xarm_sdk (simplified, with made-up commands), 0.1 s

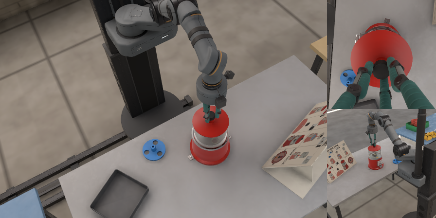R 620 52 271, 0 0 -100, 56 83 0, 31. Base. Camera 1151 -306 1305, -52 18 -83, 47 87 -11
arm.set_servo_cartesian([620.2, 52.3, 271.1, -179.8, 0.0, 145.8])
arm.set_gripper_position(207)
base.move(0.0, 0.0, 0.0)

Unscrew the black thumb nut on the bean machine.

arm.set_servo_cartesian([620.2, 51.8, 274.0, -180.2, -0.2, 172.8])
arm.set_gripper_position(123)
